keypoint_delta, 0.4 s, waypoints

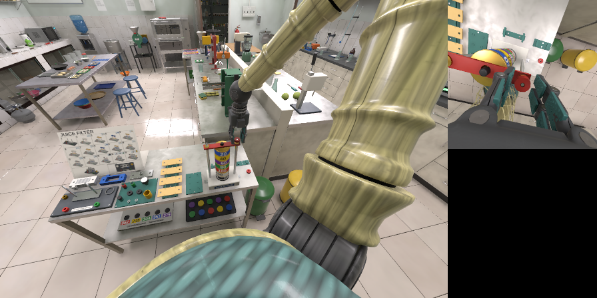R 65 471 566, 0 100 0, 99 0 17, 40. Base. Head -41 44. Camera 803, 0 69 72, 100 0 0

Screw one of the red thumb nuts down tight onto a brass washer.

R500500500540501506461501493 B500500500
